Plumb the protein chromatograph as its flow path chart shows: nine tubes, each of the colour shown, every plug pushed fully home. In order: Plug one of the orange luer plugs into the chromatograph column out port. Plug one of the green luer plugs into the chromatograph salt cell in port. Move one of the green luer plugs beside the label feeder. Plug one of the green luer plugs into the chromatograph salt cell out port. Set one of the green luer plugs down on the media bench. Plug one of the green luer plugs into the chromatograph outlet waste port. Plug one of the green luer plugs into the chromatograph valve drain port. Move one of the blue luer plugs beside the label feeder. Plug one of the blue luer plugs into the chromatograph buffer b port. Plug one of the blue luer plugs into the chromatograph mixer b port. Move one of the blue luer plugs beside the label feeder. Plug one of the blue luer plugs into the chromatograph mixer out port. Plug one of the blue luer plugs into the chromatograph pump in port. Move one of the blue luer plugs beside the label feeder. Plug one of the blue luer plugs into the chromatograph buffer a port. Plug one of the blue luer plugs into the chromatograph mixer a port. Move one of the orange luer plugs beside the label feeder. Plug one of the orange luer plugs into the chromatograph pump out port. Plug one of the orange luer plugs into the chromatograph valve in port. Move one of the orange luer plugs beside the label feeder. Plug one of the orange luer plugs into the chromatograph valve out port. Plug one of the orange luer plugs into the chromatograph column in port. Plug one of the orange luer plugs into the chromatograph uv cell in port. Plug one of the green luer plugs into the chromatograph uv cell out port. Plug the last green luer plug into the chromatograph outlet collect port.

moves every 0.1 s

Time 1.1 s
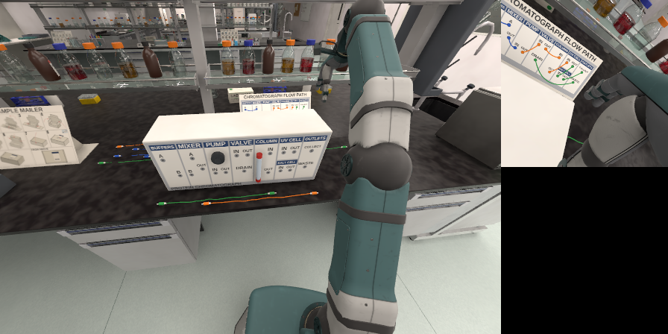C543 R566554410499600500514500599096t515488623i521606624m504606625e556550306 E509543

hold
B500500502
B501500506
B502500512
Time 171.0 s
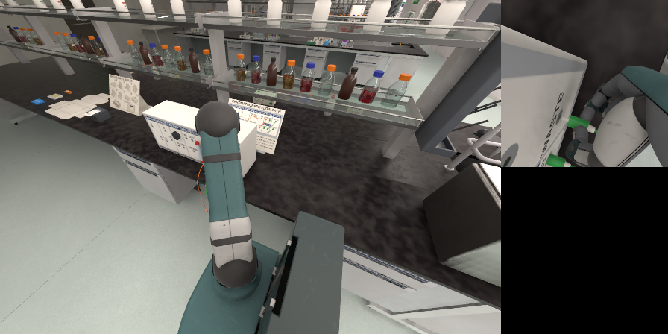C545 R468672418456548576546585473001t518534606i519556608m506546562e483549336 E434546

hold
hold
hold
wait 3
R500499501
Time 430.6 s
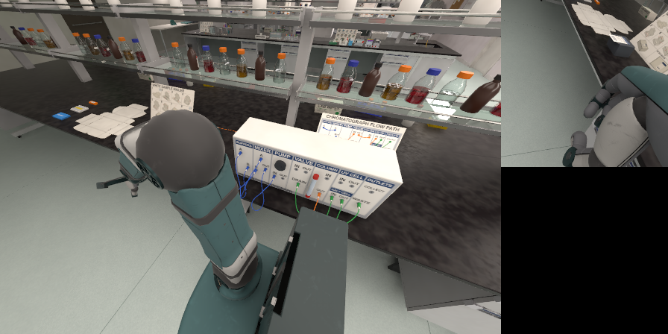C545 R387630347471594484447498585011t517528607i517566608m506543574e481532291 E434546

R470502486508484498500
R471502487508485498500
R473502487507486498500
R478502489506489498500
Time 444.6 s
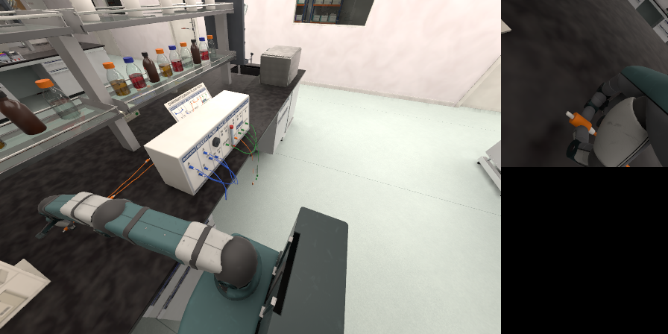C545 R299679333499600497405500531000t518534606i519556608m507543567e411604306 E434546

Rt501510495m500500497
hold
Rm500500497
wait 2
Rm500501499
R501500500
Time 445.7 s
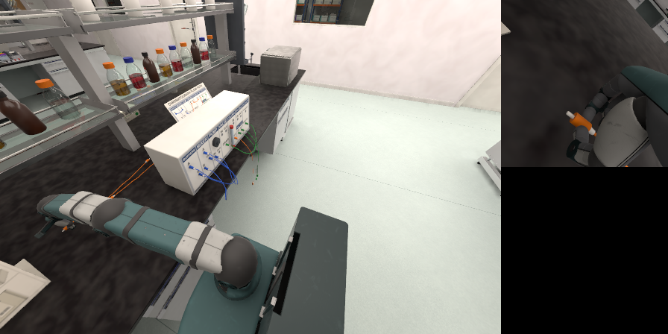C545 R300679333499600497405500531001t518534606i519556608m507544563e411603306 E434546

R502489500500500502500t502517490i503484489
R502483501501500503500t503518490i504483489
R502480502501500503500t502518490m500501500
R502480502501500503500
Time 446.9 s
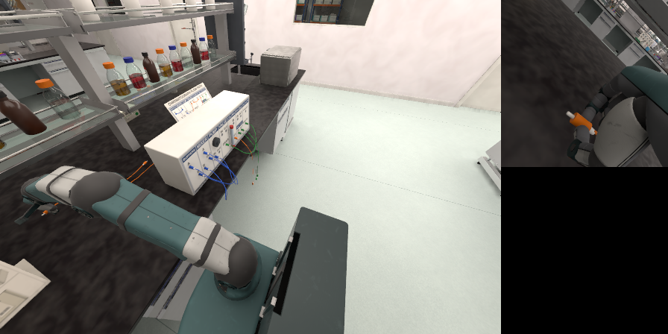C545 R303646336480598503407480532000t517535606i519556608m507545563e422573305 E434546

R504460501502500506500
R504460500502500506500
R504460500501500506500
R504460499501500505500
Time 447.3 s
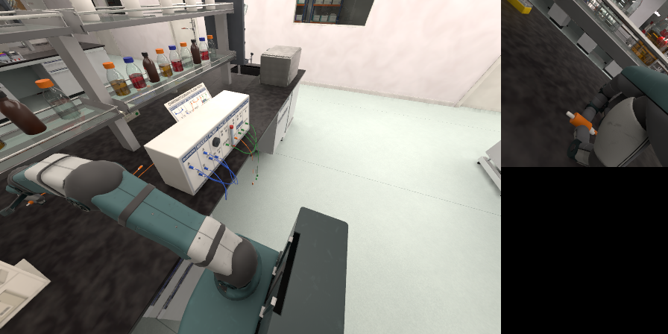C545 R304629336471596506410471531000t517535606i519556608m507545563e428564303 E434546

R504460499502500505500
R504460498502500505500
R503459497502500505500
R503460497501500505500
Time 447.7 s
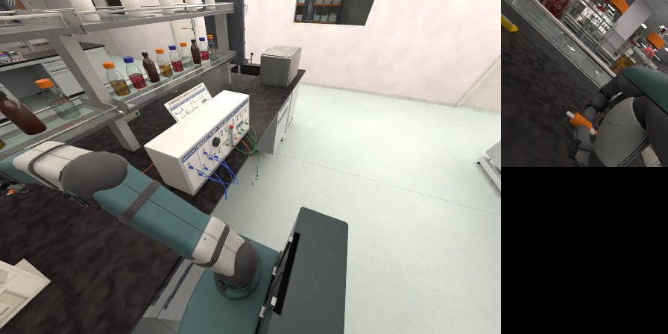C545 R305611336464593508412463530000t517535606i519556608m507545563e434557301 E434546

R503460497501500506500
R503460496502500506500
R503460495502499505500
R502460495502499505500
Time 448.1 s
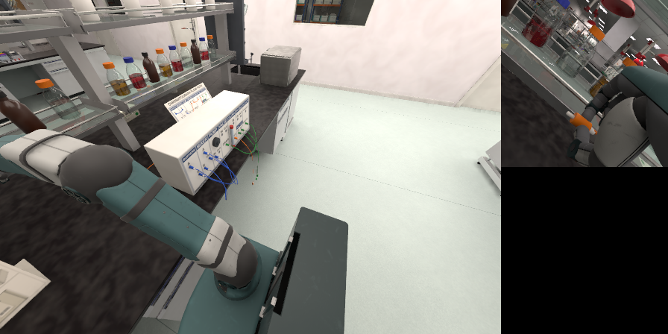C545 R306596334457590510415456529000t517535606i519556608m507545563e439551299 E434546

R503460496501500505500
R505461496501500505500
R507461496502500504500
R512465498502500502500
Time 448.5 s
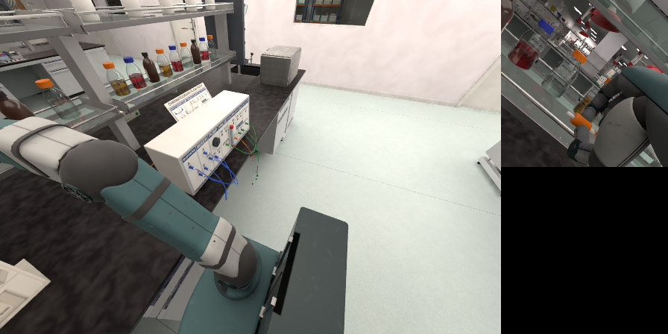C545 R308577332450586511418449527000t517535606i519556608m507545563e444547297 E434546

R517470500
R520475501501500500500
R521479501501500500500
R522480502501501499500
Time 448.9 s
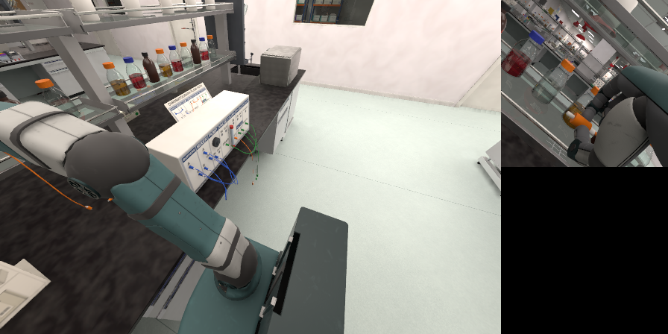C545 R316566332450585513419448527000t517535606i519556608m507545563e451542296 E434546

R525482503501501498500
R529485505501501497500
R533489506501501496500
R537493507501502494500
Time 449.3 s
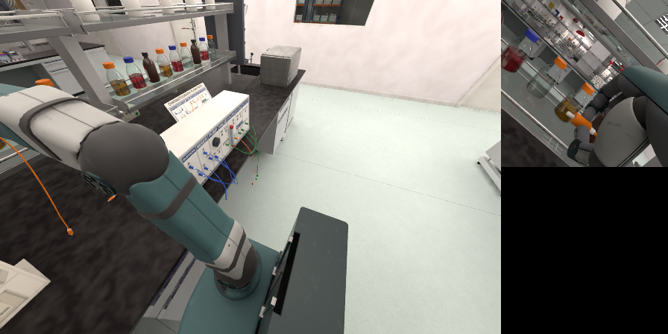C545 R328559334453587516418450527000t517535606i519556608m507545563e461538294 E434546

R539497507501502493500
R539499508500502493500t503517491i504483488
R539500508500502493500
R539501508500502493500
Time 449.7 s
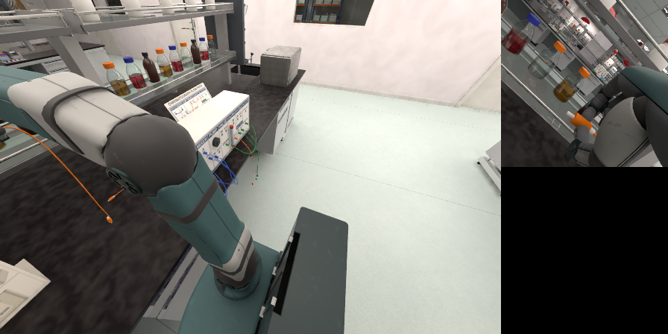C545 R345559337462591518414458530001t518535606i519556608m507545563e473534291 E434546

R539501509500503492500
R539501509500503492500
R539501509499503493500
R540501509499503493500
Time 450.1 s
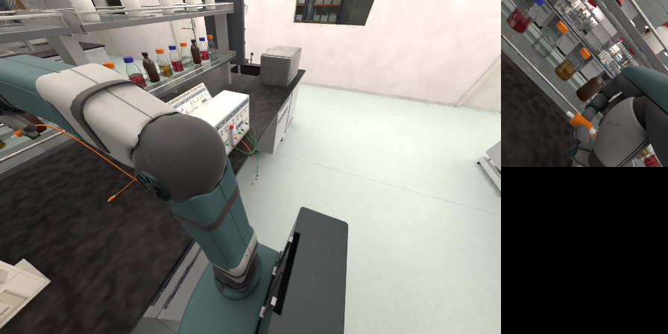C545 R360560340470594519412466533001t518535606i519556608m507545563e483532287 E434546

R540501509499503492500
R539501509499503493500
R539501510499504493500
R539500509499504493500
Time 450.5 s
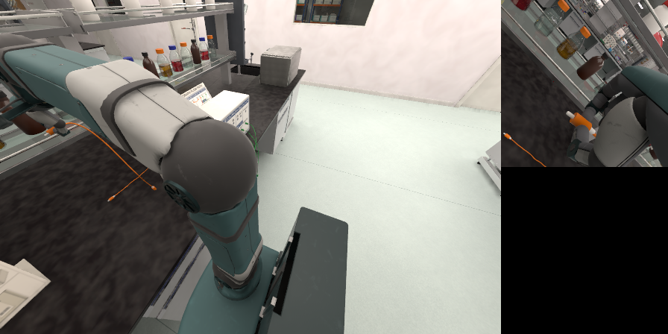C545 R379560344482596519411475538001t518535606i519556608m507545563e492531283 E434546

R536500508499504493500
R530501507499503494500
R523501505499502495500
R520501504499502496500
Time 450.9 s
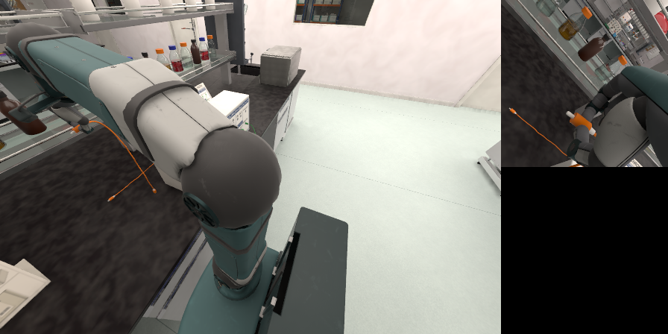C545 R392561346490598518411483542001t518535606i519556608m507545563e497531280 E434546

R520500504499502497500
R519500504499503497500
R517500504499502497500
R512500503
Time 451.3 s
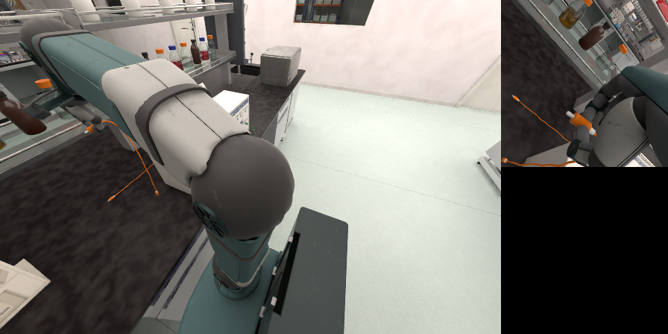C545 R400561347495598517412487545001t518535606i519556608m507545563e500532278 E434546

R506502502500501499500
R502513500
R499522498499500500500
R499516498
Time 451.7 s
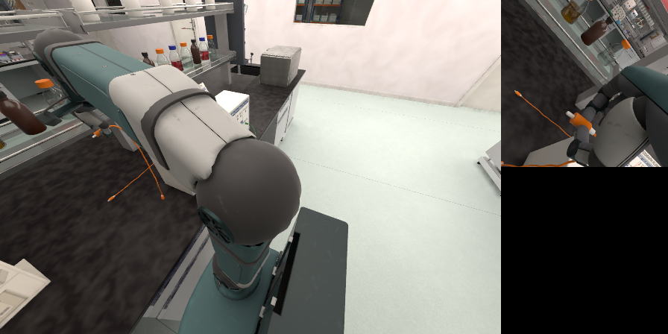C545 R401566347496599517412488546001t518535606i519556608m507545563e501532277 E434546

hold
R500500500
hold
hold
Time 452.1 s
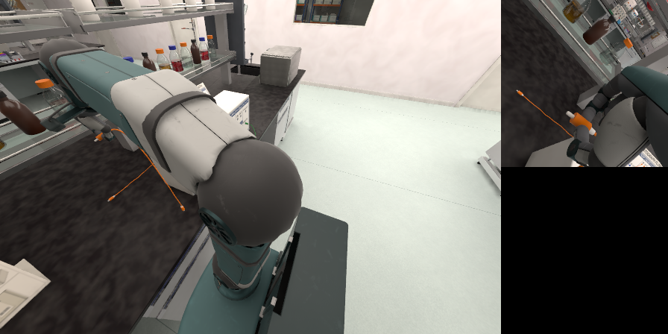C545 R401567347496599517412488546001t518535606i519556608m507545563e502532277 E434546

hold
hold
R498519498
R497538496499500501500
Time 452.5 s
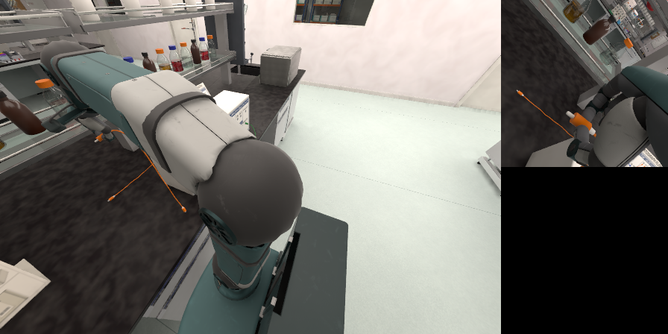C545 R401568347495599517412488546001t518535606i519556608m507545563e502532277 E434546

R495546493498500501500
R493544489497500502500
R488538481495501503500
R482531474493502504500
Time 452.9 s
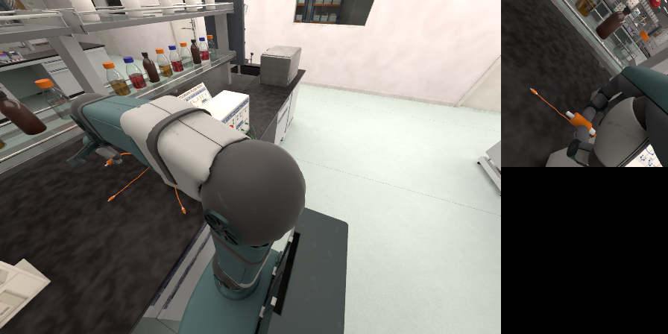C545 R398588342493599512413488547001t518535606i519556608m507545563e502532277 E434546

R478526470491502505500
R477525468490502505500
R477525467490502505500
R477525466490502505500
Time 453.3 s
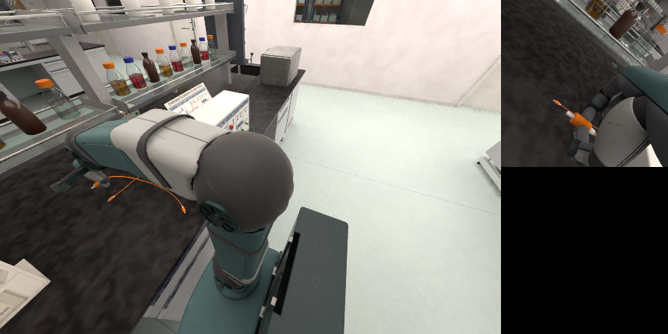C545 R388600329487599499415489551001t518535606i519556608m507545563e499532280 E434546

R477525466490502504500
R477525467490502504500
R477526467491502503500
R477526467491501503500
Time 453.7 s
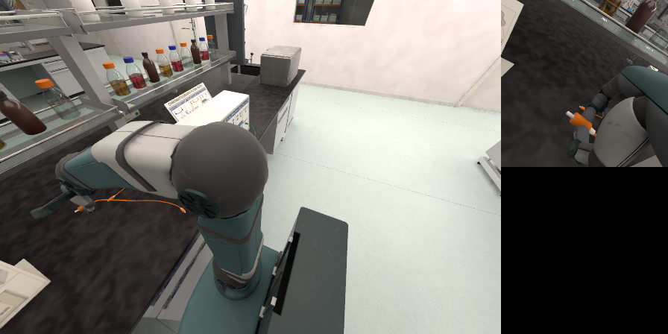C545 R379610315481597485417492555001t518535606i519556608m507545563e493531283 E434546

R478527467491501504500
R479528467491501504500
R479529468492501503500
R479529469493500503500
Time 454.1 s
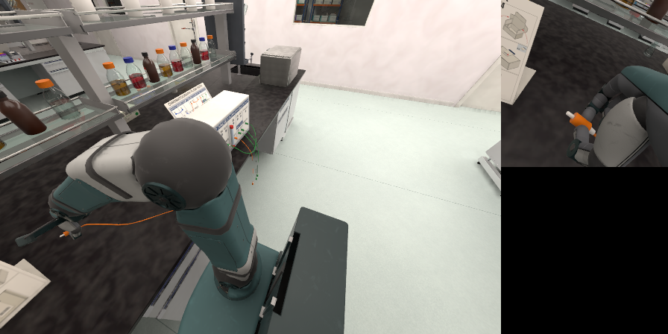C545 R370622301477594474418496557001t518535606i519556608m507545563e482532286 E434546

R479530469493500503500
R480531469493500503500
R480531470493500503500
R480532471494500504500
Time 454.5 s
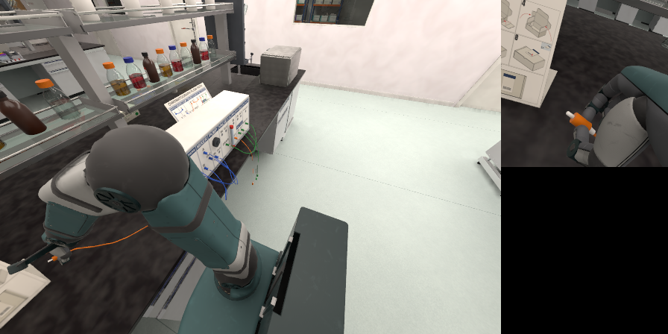C545 R362634290474591466418498558001t518535606i519556608m507545563e469535286 E434546

R480532471495499504500
R481532471495499503500
R481533472495499503500
R481534472495499504500
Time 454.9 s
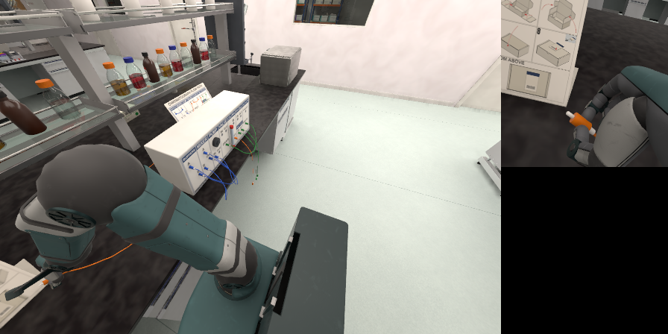C545 R354647278471586459418499557001t518535606i519556608m507545563e453541284 E434546

R481533472495499504500
R482533473495499504500
R482533473495499503500t503517492i504483487
R482534473495499503500
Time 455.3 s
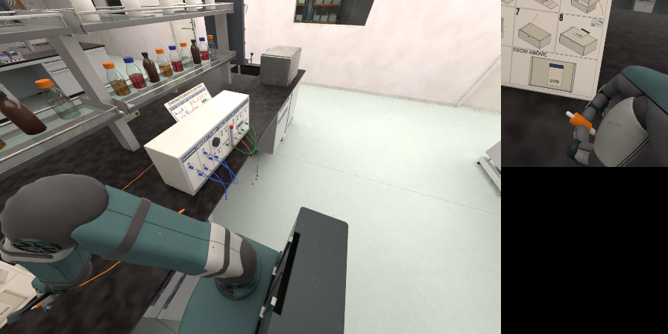C545 R346661266467582452417499555001t518535606i519556608m507545563e438551280 E434546

R482535473496499503500
R482535474496498503500
R483534476497498502500
R485532479498498501500
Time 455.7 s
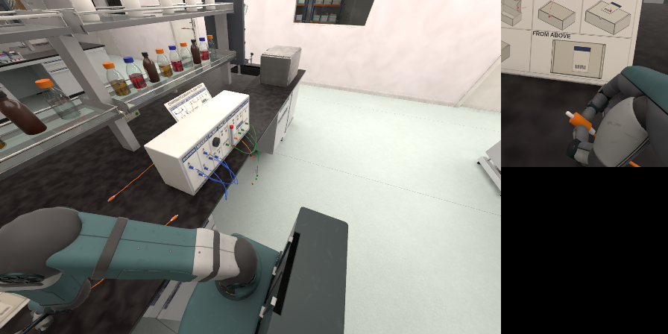C545 R337678253466577446415500553001t518535606i519556607m507545563e426564274 E434546

R489527483499498500500
R492520488500498500500t502513494i503486491
R496510495t501505498i501495497
R499503499t500499500i500501500
